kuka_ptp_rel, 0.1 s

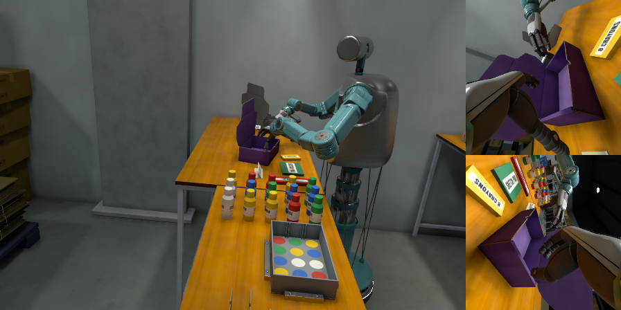R joints 34 42 -45 120 52 -45 -39, 462 -79 117, 58 17 -80, 5 97 24, 34, tips 15 22 124, 21 71 125, 4 71 125. L joints 36 57 -50 123 50 -37 -16, 460 156 109, 48 -9 -87, -35 89 -28, 96, tips 15 28 114, 21 -120 115, 4 -121 117. Torso joints 376. Base. Camera 172 1833 658, 24 -91 -34, -96 -27 6

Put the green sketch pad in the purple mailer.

L: PTP_REL {A1 -1.71, A2 -1.47, A3 1.55, A4 1.28, A5 -4.23, A6 -3.40, A7 5.47}
L: SET_index({index_x -0.1, index_y 0.9, index_z 0.2})
